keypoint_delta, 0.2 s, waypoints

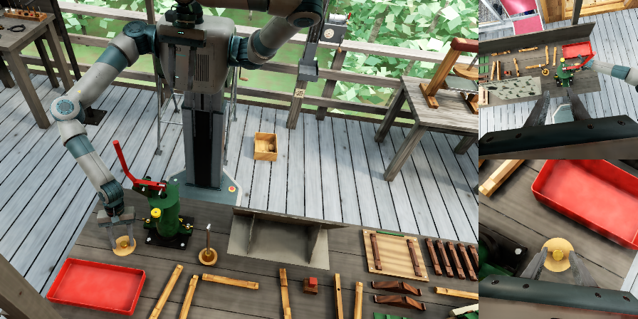R -373 1182 639, 6 96 -26, -98 0 -21, 55. L -136 559 846, -5 94 -34, -99 0 14, 44. Base. Camera 1206, 6 72 69, 100 -8 0

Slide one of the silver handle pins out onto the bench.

R500488502500501499500500499 L501500500499499501499499501 B500500500
